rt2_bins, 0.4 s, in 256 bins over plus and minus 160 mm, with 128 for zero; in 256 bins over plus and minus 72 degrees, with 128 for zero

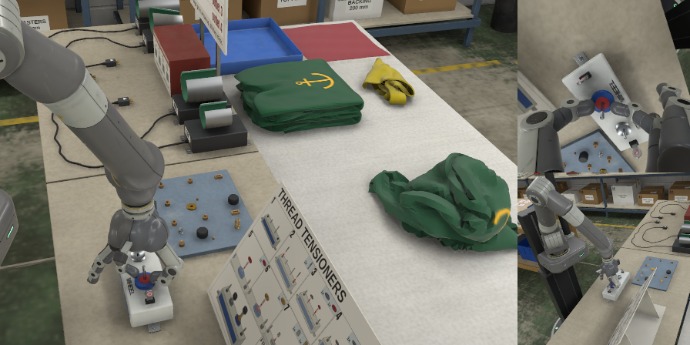R 405 116 932, 0 0 -100, -96 27 0, 23, tips 0 -26 158, 30 98 175, 0 21 160, -30 97 175. Base. Camera 604 -798 1872, 2 81 -59, 100 1 5

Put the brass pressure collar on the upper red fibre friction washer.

0 129 128 130 128 128 128 207 128 128 128 128 140 119 128 128 128 128 141 119 128 128 128
